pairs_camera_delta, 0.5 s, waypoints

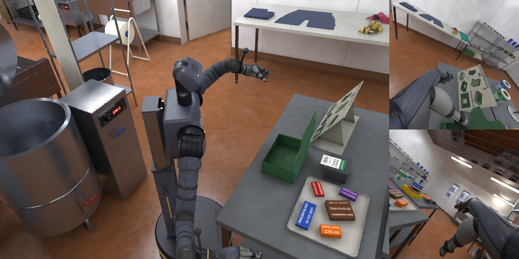R 191 473 1082, 78 51 36, 62 -58 -53, 96, tips 15 -12 123, 21 106 124, 4 106 125, -13 107 122, -28 104 102. L 395 -290 1663, 82 56 -6, -37 45 -81, 96, tips 15 12 123, 21 -106 124, 4 -106 125, -13 -107 122, -28 -104 102. Base. Camera 2104, -8 -77 -63

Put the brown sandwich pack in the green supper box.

R: position x=-1 y=+0 z=+0 rotation rx=+0.0 ry=+0.1 rz=+0.0 thumb thumb_x=+0 thumb_y=+0 thumb_z=+0 | L: position x=+0 y=+1 z=-1 | base forward=+12 left=+1 turn_left=+14.5
